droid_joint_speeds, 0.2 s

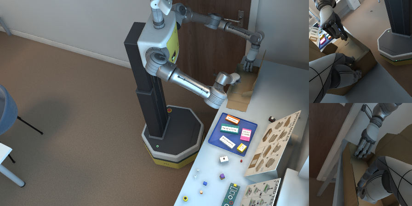R joints 65 21 -113 93 -4 -36 94, 497 133 837, 7 11 -99, 58 80 13, 0, tips 18 49 132, 17 67 134, 7 47 78, -11 44 69. L joints 29 43 -31 76 81 -83 -88, 579 360 819, 5 12 -99, 26 96 13, 6, tips 25 -84 118, 29 -108 132, 5 -105 140, -18 -100 134. Torso joints 863. Base. Camera 621 -1324 2587, -29 54 -79, 94 29 -15

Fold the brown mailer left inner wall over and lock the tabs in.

[-0.13, -0.07, 0.05, 0.22, 0.03, -0.56, 0.11, 1.00, 0.001, 0.009, -0.005, 0.001, -0.010, -0.003, 0.000, 0.000, -0.006, 0.000, 0.000, -0.008, 0.09, -0.04, -0.09, -0.08, 0.02, -0.11, -0.29, 1.00, 0.000, 0.000, 0.000, 0.000, 0.000, 0.000, 0.000, 0.000, 0.000, 0.000, 0.000, 0.000, 0.000, 0.000, 0.000, 0.00]
